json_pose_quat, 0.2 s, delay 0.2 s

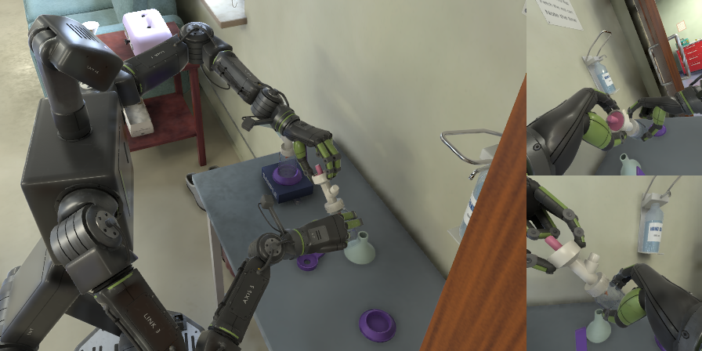R 570 -98 171, 58 55 -61, 81 -25 54, 44, tips 15 17 124, 23 76 125, 5 76 125, -10 42 56, -22 42 51. L 536 -20 261, 24 -61 -75, -59 53 -61, 38, tips 17 -20 124, 24 -73 125, 7 -72 124, -10 -43 56, -22 -42 51. Base. Camera 242 -893 1095, 13 73 -68, 98 -17 0
{"right": {"position": [0.570, -0.098, 0.171], "rotation": [0.005, -0.656, -0.611, -0.443], "gripper": 0.044, "thumb": [0.015, 0.017, 0.124], "index": [0.023, 0.076, 0.125], "middle": [0.005, 0.076, 0.125], "ring": [-0.010, 0.042, 0.056], "little": [-0.022, 0.042, 0.051]}, "left": {"position": [0.536, -0.020, 0.261], "rotation": [0.001, -0.336, 0.874, -0.350], "gripper": 0.038, "thumb": [0.017, -0.020, 0.124], "index": [0.024, -0.073, 0.125], "middle": [0.007, -0.072, 0.124], "ring": [-0.010, -0.043, 0.056], "little": [-0.022, -0.042, 0.051]}, "base": [0.000, 0.000, 0.000]}

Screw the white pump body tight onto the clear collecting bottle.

{"right": {"position": [0.570, -0.098, 0.173], "rotation": [0.083, -0.621, -0.695, -0.352], "gripper": 0.029, "thumb": [0.020, 0.053, 0.113], "index": [0.022, 0.057, 0.121], "middle": [0.005, 0.059, 0.120], "ring": [-0.010, 0.043, 0.056]}, "left": {"position": [0.539, -0.023, 0.262], "rotation": [0.148, 0.035, 0.941, -0.303], "gripper": 0.023, "thumb": [0.018, -0.044, 0.118], "index": [0.022, -0.061, 0.122], "middle": [0.007, -0.061, 0.121], "ring": [-0.011, -0.043, 0.056], "little": [-0.021, -0.042, 0.051]}}
